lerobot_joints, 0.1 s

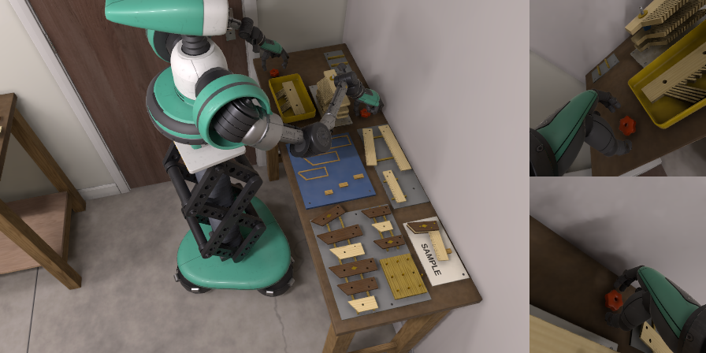R joints 47 8 -55 63 6 -69 64, 607 -51 873, 2 0 -100, 96 -28 2, 51, tips 15 14 124, 24 79 126, 6 80 125, -10 40 66, -21 39 60. L joints 6 82 -35 114 50 -31 30, 411 339 895, 0 0 -100, -97 25 0, 66, tips 15 -7 124, 24 -88 126, 6 -87 125, -10 -40 66, -21 -39 60. Torso joints 363. Base. Camera -215 -915 2033, 23 54 -81, 89 -45 -4
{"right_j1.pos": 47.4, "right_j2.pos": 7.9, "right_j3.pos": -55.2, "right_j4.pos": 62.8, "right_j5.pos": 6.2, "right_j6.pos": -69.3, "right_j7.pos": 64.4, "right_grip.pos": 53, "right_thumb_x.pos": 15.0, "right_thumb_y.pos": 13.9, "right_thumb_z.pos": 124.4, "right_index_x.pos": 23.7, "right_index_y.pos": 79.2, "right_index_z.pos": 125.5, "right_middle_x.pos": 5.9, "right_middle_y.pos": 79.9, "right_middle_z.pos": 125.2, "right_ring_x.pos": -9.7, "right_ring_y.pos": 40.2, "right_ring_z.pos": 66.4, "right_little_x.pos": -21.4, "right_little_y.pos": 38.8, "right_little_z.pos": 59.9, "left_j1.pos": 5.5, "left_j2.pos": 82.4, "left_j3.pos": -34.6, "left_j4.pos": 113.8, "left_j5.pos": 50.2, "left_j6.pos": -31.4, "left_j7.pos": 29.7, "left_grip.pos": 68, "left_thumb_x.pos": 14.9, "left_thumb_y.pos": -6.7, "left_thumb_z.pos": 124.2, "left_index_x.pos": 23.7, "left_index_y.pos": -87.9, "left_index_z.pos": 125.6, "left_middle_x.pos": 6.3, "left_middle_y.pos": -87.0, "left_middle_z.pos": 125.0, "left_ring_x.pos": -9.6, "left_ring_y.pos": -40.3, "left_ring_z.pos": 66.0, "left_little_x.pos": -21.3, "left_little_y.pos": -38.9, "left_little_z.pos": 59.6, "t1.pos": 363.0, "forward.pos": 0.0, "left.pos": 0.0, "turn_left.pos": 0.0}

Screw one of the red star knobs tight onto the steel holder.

{"right_j1.pos": 46.9, "right_j2.pos": 8.3, "right_j3.pos": -55.2, "right_j4.pos": 62.9, "right_j5.pos": 6.4, "right_j6.pos": -68.3, "right_j7.pos": 64.2, "right_grip.pos": 53, "right_thumb_x.pos": 15.1, "right_thumb_y.pos": 13.6, "right_thumb_z.pos": 124.4, "right_index_x.pos": 23.6, "right_index_y.pos": 79.0, "right_index_z.pos": 125.5, "right_middle_x.pos": 5.8, "right_middle_y.pos": 79.1, "right_middle_z.pos": 125.3, "right_ring_x.pos": -9.8, "right_ring_y.pos": 40.8, "right_ring_z.pos": 65.7, "right_little_x.pos": -21.1, "right_little_y.pos": 39.2, "right_little_z.pos": 59.7, "left_j1.pos": 5.8, "left_j2.pos": 80.0, "left_j3.pos": -35.4, "left_j4.pos": 111.8, "left_j5.pos": 50.4, "left_j6.pos": -31.5, "left_j7.pos": 27.2, "left_grip.pos": 57, "left_thumb_x.pos": 14.9, "left_thumb_y.pos": -12.7, "left_thumb_z.pos": 124.2, "left_index_x.pos": 23.7, "left_index_y.pos": -83.9, "left_index_z.pos": 125.6, "left_middle_x.pos": 6.3, "left_middle_y.pos": -82.0, "left_middle_z.pos": 125.0, "left_ring_x.pos": -9.6, "left_ring_y.pos": -40.2, "left_ring_z.pos": 65.7, "left_little_x.pos": -20.6, "left_little_y.pos": -38.9, "left_little_z.pos": 59.1, "t1.pos": 363.0, "forward.pos": 0.0, "left.pos": 0.0, "turn_left.pos": 0.0}
